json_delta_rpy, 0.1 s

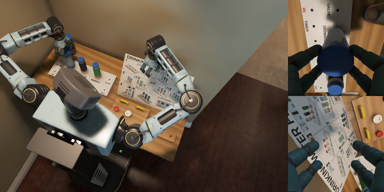R 466 -167 312, 0 0 -100, -92 38 0, 51, tips 19 -34 131, 19 33 131, -19 34 131, -19 -33 131. L 435 364 203, 0 0 -100, 100 2 0, 40, tips 19 27 130, 19 -29 131, -19 -28 131, -19 26 131. Base. Camera -152 -295 1322, 41 9 -91, 37 -92 8

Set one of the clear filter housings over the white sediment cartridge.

{"left": {"position": {"x": -0.1, "y": 0.5, "z": 0.3}, "rotation": {"roll": -0.2, "pitch": -0.2, "yaw": -4.0}, "grip": 0.23, "thumb": {"thumb_x": -0.1, "thumb_y": 3.1, "thumb_z": 1.5}, "index": {"index_x": 0.0, "index_y": -4.4, "index_z": 2.9}, "middle": {"middle_x": 0.0, "middle_y": -4.4, "middle_z": 3.0}, "ring": {"ring_x": 0.0, "ring_y": 5.1, "ring_z": 3.0}}}
